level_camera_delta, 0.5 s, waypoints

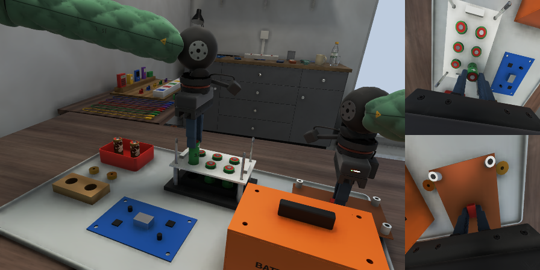R 314 336 469, 0 100 0, 37 0 93, 18. L -7 248 571, 2 100 1, -37 2 -93, 25. Camera 389, 2 38 92, 100 -5 0

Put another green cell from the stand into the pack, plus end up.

R500499500500500500493 L500514501500500500491
